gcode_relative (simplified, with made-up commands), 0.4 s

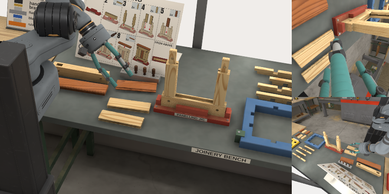R 405 -211 929, -22 -70 -68, 56 -66 50, 76. Base. Camera -832 -588 1914, 75 18 -64, 25 -97 3

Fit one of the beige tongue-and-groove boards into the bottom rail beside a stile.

G91 G1 X-9.2 Y4.8 Z-36.0 A1.5 B7.1 C21.5 S75.7
